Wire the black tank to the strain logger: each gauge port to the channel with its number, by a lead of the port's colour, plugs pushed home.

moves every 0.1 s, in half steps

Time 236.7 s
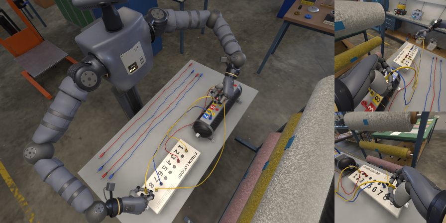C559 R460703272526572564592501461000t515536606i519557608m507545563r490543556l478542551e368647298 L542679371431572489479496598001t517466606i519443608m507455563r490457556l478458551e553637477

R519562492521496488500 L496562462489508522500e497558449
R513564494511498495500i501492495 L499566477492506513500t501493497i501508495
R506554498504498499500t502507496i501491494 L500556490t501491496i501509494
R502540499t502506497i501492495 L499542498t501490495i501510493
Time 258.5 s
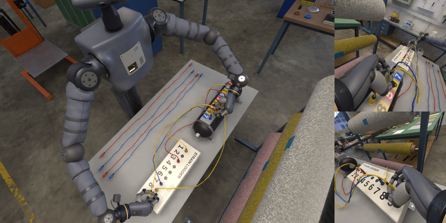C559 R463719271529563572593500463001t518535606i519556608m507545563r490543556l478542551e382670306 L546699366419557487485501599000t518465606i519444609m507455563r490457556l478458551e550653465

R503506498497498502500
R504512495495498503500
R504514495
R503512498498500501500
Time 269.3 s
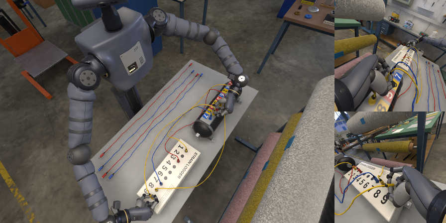C559 R463723267529561574593500464000t516536607i527554607m507546562r490544555l478542550e390671304 L546699366419557487485501599000t518465606i519444609m507455563r490457556l478458551e550653465

R498504501t505509495i495490492l501500501
R498504501
R502504499
R500504500i501490493
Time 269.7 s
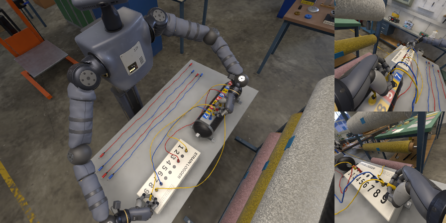C559 R462724267529561574593500464000t519535606i519555607m507545563r490544555l478542551e390671304 L546699366419557487485501599000t518465606i519444609m507455563r490457556l478458551e550653465

R499504503i502491494
hold
Rt501512495i502490494
Rt502514493i503488492
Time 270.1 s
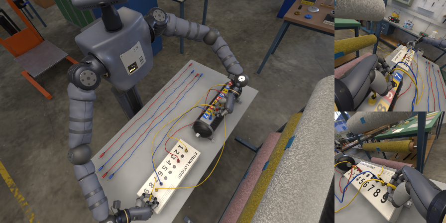C559 R462724267529561574593500464000t519535606i519556607m507545563r490544555l478542551e390671304 L546699366419557487485501599000t518465606i519444609m507455563r490457556l478458551e550653465

Rt502516492i503486491
Rt503518490i504484489
Rt502520489i504482487
R500498500
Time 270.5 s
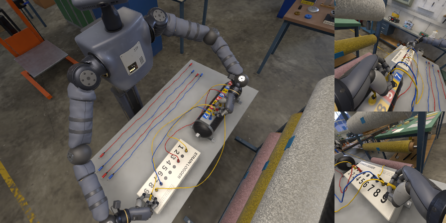C559 R462724267529561574593500464000t519536606i519556607m507545563r490544555l478542551e390671304 L546699366419557487485501599000t518465606i519444609m507455563r490457556l478458551e550653465

R500486500t502518490i504483488
R498468501502500499500t502515492i503485490
R493450505t501511495i502488493m500501499l500500499
R483442507498500501500t501506498i502492496r499500499
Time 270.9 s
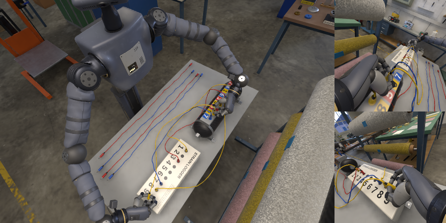C559 R461716268529561574593500464000t519536606i520556608m507545562r490544555l478542550e385669304 L546699366419557487485501599000t518465606i519444609m507455563r490457556l478458551e550653465

R466446511487502506500e419462502
R452458516475502510500
R448476519469502511500m500499501r500500501l500500501
R449494521467502513500t501508496i500491494
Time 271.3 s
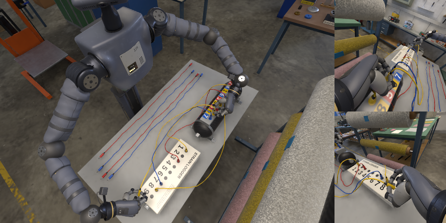C559 R451710270525574563593500462001t519535607i520556608m507546562r490543555l478542550e366659306 L546699366419557487485501599000t518465606i519444609m507455563r490457556l478458551e550653465

R450506519467502513500t501509495i500490493
R452516518467502513500t501511494i501489492
R455524519466502514500t501512494i503488492
R455530519466502514500t501513493i503487491
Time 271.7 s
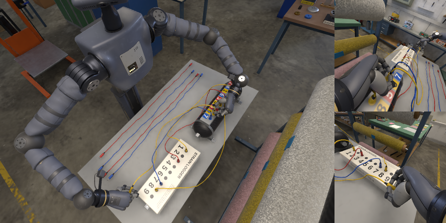C559 R439714274517591537592499461000t520535607i519556608m507545563r490543556l478542551e352646309 L546699366419557487485501599000t518465606i519444609m507455563r490457556l478458551e550653465

R456536518469502514500t501514493
R458542517469502514500
R462548516467502515500t501512494i503488492
R464554515466502514500t500507497i502492495e482498520
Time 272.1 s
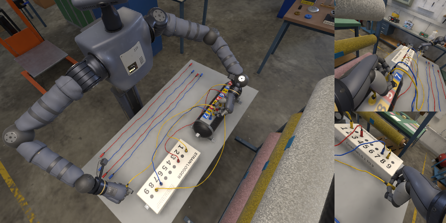C559 R429724276507599513591499459000t520536607i519556608m507545563r490543556l478542551e345638313 L546699366419557487485501599000t518465606i519444609m507455563r490457556l478458551e550653465

R472564512467502513500t500505498i502493496e486528526
R476574511472502512500
R487572506481500508500t500507497i501492495
R494564502t500506497i500493495
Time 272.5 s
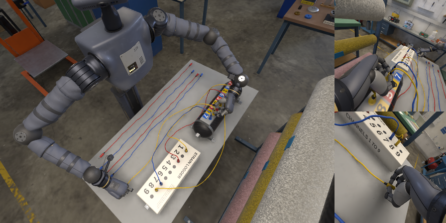C559 R425739277501600496591498459000t519535607i519556608m507545563r490543556l478542551e343648320 L546699366419557487485501599000t518464606i519444609m507455563r490457556l478458551e550653465

R497548499t500507497i500492495 L504504502
R500534500i501493496
R501518502
hold
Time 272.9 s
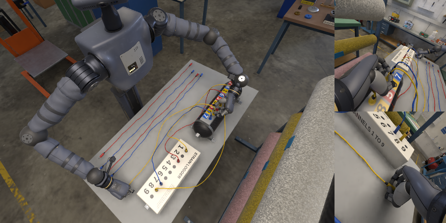C559 R425745277501600496591497459001t519535607i519556608m507545563r490543556l478542551e345653320 L546699366419557487485501599000t518465606i519444609m507455563r490457556l478458551e550653465

Rt501508497i502492495
Rt501509496i502491494
R498502501498500501500t501508497i502492496
Rt500503499i500497499
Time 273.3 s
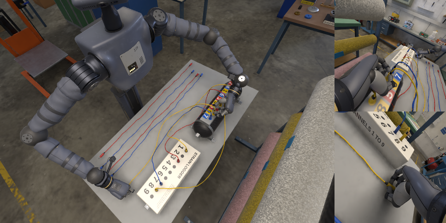C559 R425745277501600495591497459000t519535607i520556608m507545563r490543556l478542551e345653321 L546699366419557487485501599000t518465606i519444609m507455563r490457556l478458551e550653465

Rt500499500i500501500
Rt500498500i499502500
Rt500496501i499503500
Rt500495501i499504500
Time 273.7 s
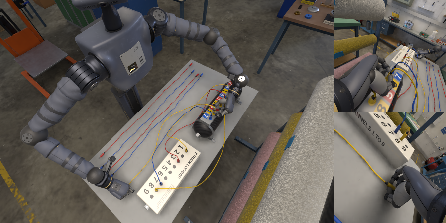C559 R425746277501600495591497459005t519532607i518559608m507545563r490543556l478542551e345654321 L546699366419557487485501599000t518465606i519444609m507455563r490457556l478458551e550653465

Rt499493501i499508500m500499505r500498503l501498503
Rt498493501m500499506r500499503l501497504
Rt498494500i499504500m500500506r500498506l500499504
Rm500500506r500499503l500500502
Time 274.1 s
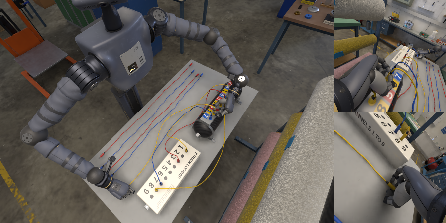C559 R425745277501600495591498459014t518526607i518566608m507544568r490542560l478540554e345654321 L546699366419557487485501599000t518465606i519444609m507455563r490457556l478458551e550653465

Rt499498500i500499500m499500505l501500502
Rt500501500m499500504r500499505l501499504
Rt500503499i501496499r500499504
R503496501t501509497i502492496m500500498r500500501l501500500
